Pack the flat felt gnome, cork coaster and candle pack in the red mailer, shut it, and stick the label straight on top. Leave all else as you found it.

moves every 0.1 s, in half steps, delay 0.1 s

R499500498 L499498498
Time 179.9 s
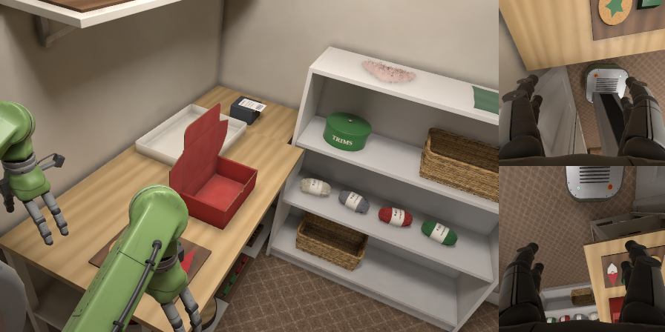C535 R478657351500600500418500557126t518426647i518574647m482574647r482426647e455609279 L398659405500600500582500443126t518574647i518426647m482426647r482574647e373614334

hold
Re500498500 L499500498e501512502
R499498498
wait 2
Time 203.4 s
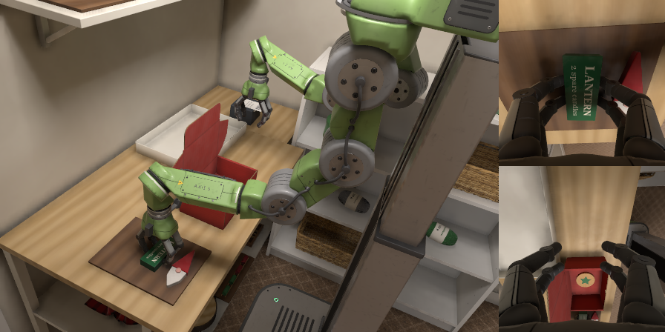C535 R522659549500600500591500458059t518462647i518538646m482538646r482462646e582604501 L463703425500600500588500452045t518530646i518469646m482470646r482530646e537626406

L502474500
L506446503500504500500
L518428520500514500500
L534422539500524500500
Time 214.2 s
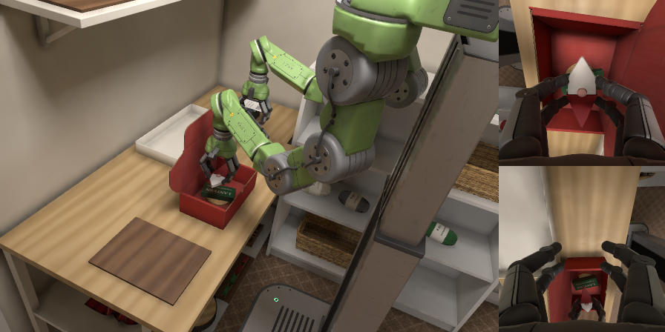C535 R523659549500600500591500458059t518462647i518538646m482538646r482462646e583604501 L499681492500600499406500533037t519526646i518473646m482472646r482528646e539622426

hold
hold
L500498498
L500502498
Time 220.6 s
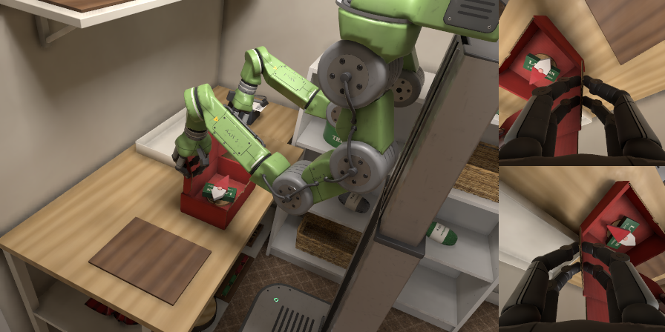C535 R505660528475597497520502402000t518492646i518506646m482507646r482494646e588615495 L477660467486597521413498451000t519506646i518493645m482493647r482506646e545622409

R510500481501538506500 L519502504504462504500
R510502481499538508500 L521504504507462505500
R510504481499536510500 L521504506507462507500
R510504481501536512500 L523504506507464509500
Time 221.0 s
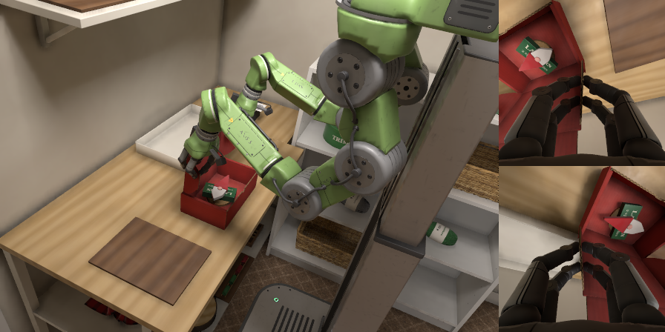C535 R507661525470595505492503400000t518492646i518506646m482507646r482494646e595617492 L481661468476595519431497428000t519506646i518493645m482493647r482506646e550622405

R510504479501536512500e541504486 L523504506509464509500
R510506479499536514500e543498487 L523506504511464509500
R510508479500536518500e547504489 L523508504513466511500e512502485
R514508478502534520500 L524510501514468515500
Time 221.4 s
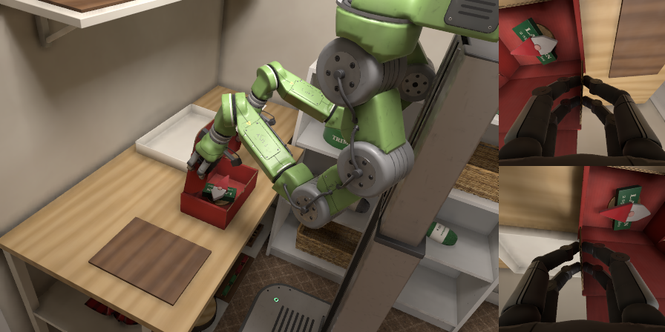C535 R509663521462591516462500407000t518492646i518506646m482506646r482493646e604618489 L485663469463591518456499410000t519506646i518493645m482493647r482506646e555623400

R516510480502530522500 L526514499516472518500
R522518482507520527500 L530520495517482524500
R528524483514508533500 L533526488517492530500i500518491m500523487r500480489
R533528484518498536500 L533530484516500535500
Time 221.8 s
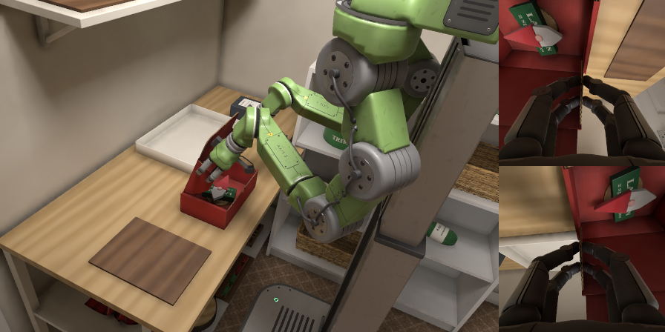C535 R513667517447580527452497412000t518492646i518506646m482507646r482493646e620618488 L491666468444580523466503406000t519506646i518493645m482493647r482506646e561624388

R531532487518494536500t500516492i500482490 L530534483514506537500
R529534489520494534500 L526536483512508537500
R525534493522494532500 L522536484510510537500t500488494i500514494m500518491r500485492
R521532494519494530500 L519536488510508533500t500496498i500505498m500506497r500495498
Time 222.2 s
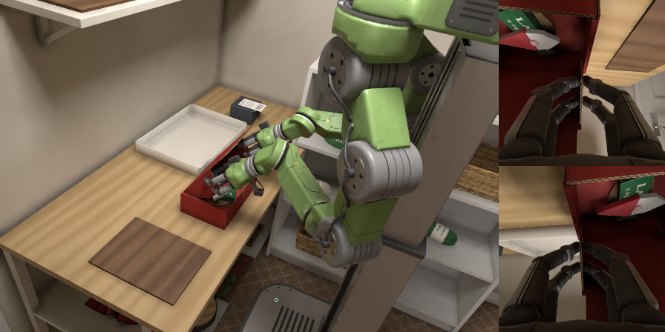C535 R518672516430563534456499410000t518493646i518506646m482507646r482494646e637615490 L495672465428563531461502408000t519506646i518493645m482493647r482506646e562623373

R517528494515494525500 L515532490509506527500t500501500i500499500m500499500r500501500
R508516495508496515500 L509518493506504517500t500501500i500499500r500501500
L504508498t500501500i500498500m500499500r500501500
Lt500501500i500498500m500498500r500502500
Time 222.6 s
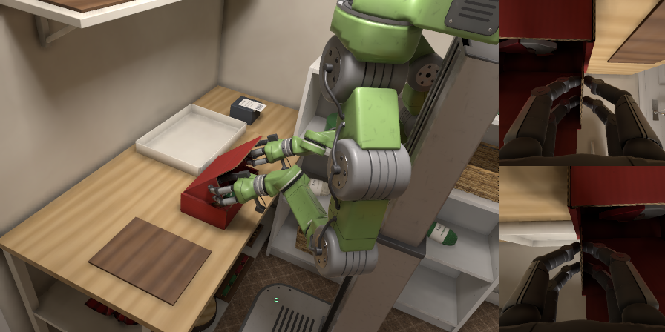C535 R520676515422552535459500409000t518493646i518506646m482506646r482493646e641615493 L497676464422551536458500409002t519509647i518491646m482491647r482509647e559623368

Lt500505499i500494500m500494499r500505499
Lt500508499i500494500m500494499r500508499
Lt500507499i500496501m500495500r500506500
Lt500503500i500498501
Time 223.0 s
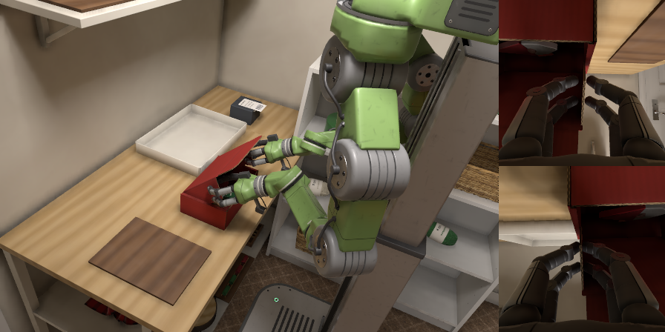C535 R520676515422552535459500409000t518493646i518506646m482507646r482493646e641616493 L497676464422551536458500409016t519517646i518485646m482485646r482516646e559623368

Li500499501
Lt500499500i500499500
L506494497
L521484490
L536476482
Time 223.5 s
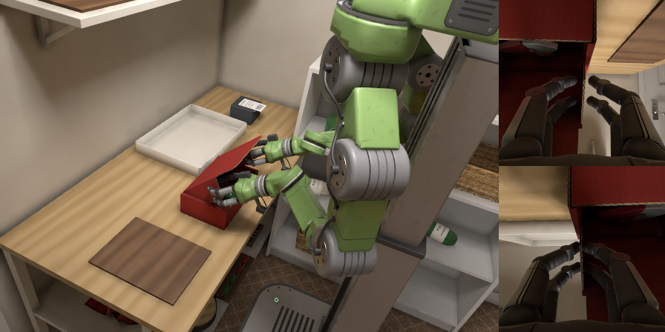C535 R520676515422552535459500409000t518493646i518506646m482507646r482493646e641615493 L499674463422551536458500409016t519517646i518484646m482484647r482516646e558622367

R500500500 L540474480
L529476475498498500500
L506482461494492499500
L484488443490486497500t500505500i500494500m500494500r500505500
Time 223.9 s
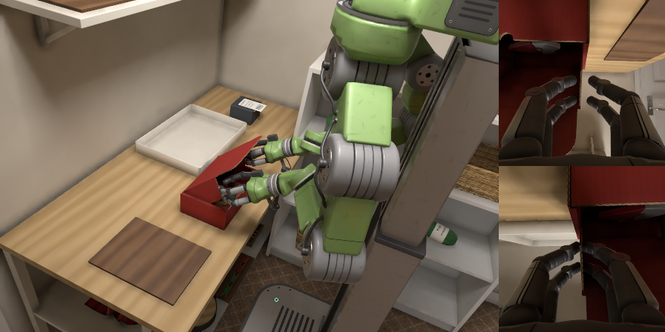C535 R520676515422552536458500409000t518493646i518506646m482507646r482493646e641615493 L504669455421553531462498408017t519517646i518484646m482484647r482516646e552619361

L472486427487482495500t500511500i500489500m500489500r500511500
L472474429485482490500t500515500i500484500m500484500r500515500
L483456456482490480500t500514500i500485500m500485500r500515500
Re500498500 L494442485483498472500e560500516
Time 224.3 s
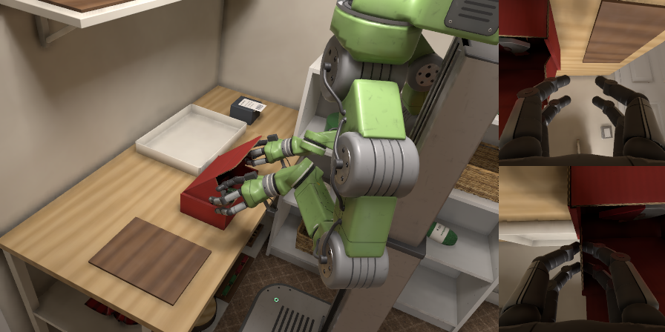C535 R520676515422552536458500409000t518493646i518506646m482507646r482493646e641615493 L500664443424562518470491405046t519532646i518469647m482469647r482530647e561614356

L500434500484504467500e552510537
L503434506486504465500e538514556
Re500502498 L503436508486504465500m500499500e522514572
L503438512486506465500e501518584
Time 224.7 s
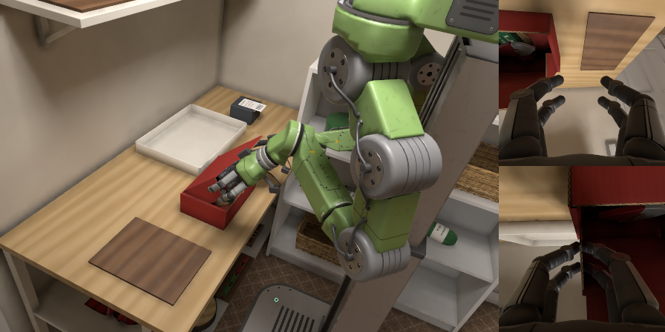C535 R520676515422552536459500409000t518493646i518506646m482507646r482493646e640615493 L502649443445583512464490407055t519536646i518465646m482465647r482535646e570616367

Re500502500 L506440519486506465500e478510593
L514450539488504467500
L525472566493502473500
L535492587499500476500
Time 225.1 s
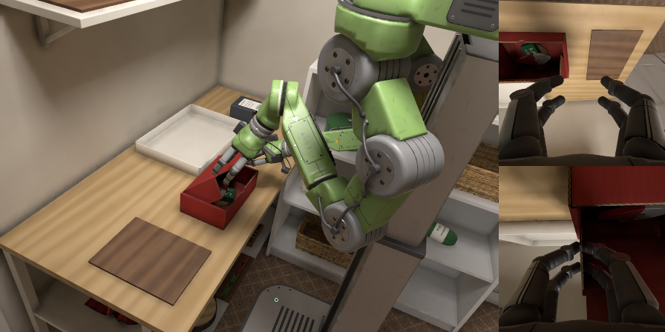C535 R520676515422552536458500409000t518493646i518506646m482507646r482493646e641615493 L507641453464593509459493409055t519536646i518465646m482465647r482535646e563617385

L540502596502498478500
Rt500509495i500489495m500486493r500512494 L540504596502500478500
Rt500502499i500498499m500497499r500502499 L540504594502500480500
Rt500499500i500501500m500501500r500499500 L539508586502500482500
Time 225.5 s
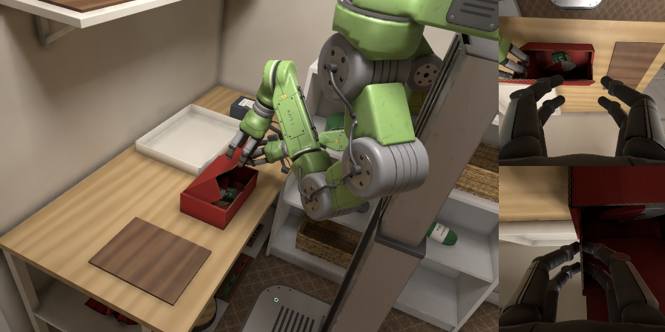C535 R520676515422552536458500409000t518492646i518507646m482507646r482493646e641615493 L514642471477597509459499409055t519536646i518465646m482464647r482535646e554613401

Rt500499500i500501500m500501500r500499500 L532518571502500486500
Rt500498500i500502500m500501500r500498500 L522528552503500490500
Rt500498500i500502500m500502500r500498500 L514538533503498494500
Rt500494500i500507500m500507499r500494500 L508536517
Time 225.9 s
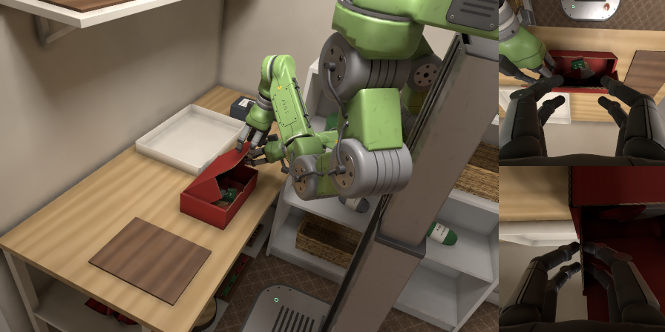C535 R520676515422552536458500409003t518490646i518509646m482510647r482491646e641615493 L520647483485598510459503409055t519536646i518464646m482464647r482536646e551612409

Rr500494500 L505520506
Rm500505500r500495500
hold
R508494495
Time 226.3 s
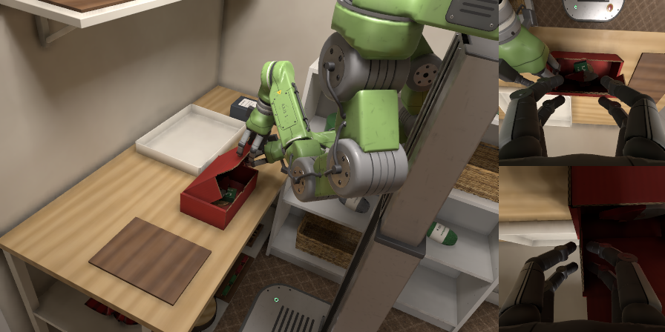C535 R520676515422552536458500409014t518485646i518515646m482516646r482485646e641615493 L520650484485598510460503409055t519536646i518464646m482464647r482536646e551614409

R525484487i500501500
R536476482
R540474482
R540476494502502500500e526480558
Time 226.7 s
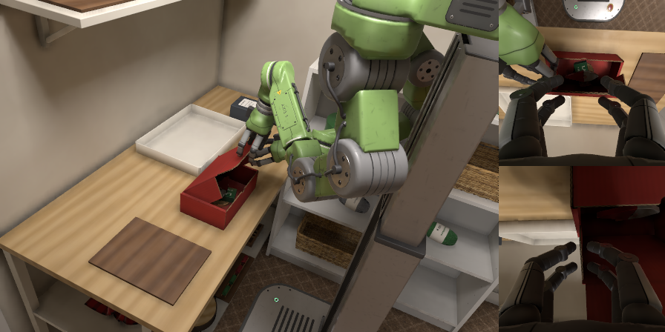C535 R527672512422552535459500409015t518484646i518516646m482516646r482484646e646611503 L520650484485598510460503409055t519536646i518464646m482464647r482536646e551614409

R535482522504508496500 Lr500501501
R531488549505514489500t500497500i500502500m500502500r500498500
R531488567506516485500
R524488572508516483500r500498500 L501504494r500499500
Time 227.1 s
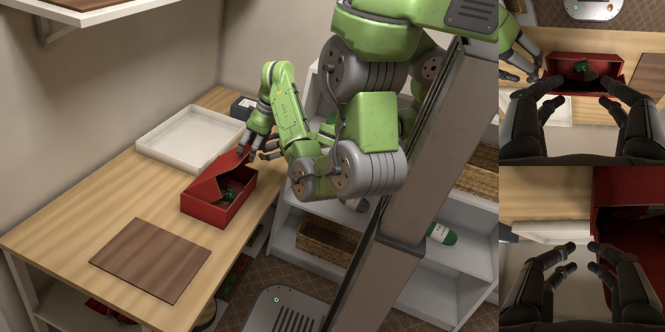C535 R536669524431557545450507414019t518482646i518517646m482518646r482483646e651607487 L520650485485598510460503409055t519536646i518464646m482464647r482537647e551614409

R492486557507510475500 L513518489
R462490538505502467500 L525536487
R447494528504498461500 L533548486
R442494526504498461500 L535552488
